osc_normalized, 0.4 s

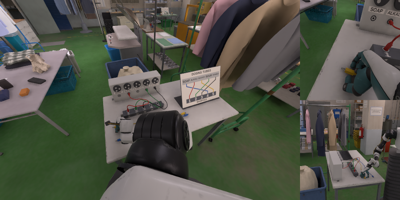R 347 -383 817, 40 23 -89, 42 -91 -4, 14, tips 18 27 107, 17 68 107, 6 44 74, -10 40 66, -22 40 59. Base. Head -76 46. Camera 12 -82 1512, 17 -67 -72, -97 -25 1

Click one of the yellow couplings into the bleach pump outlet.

[0.002, -0.001, -0.002, -0.001, -0.004, 0.001, 0.84, -0.002, 0.033, -0.005, 0.000, -0.026, -0.001, 0.007, 0.000, 0.004, 0.000, 0.000, 0.000, 0.000, 0.000, 0.000, 0.000, 0.000, 0.000, 0.000, 0.000]
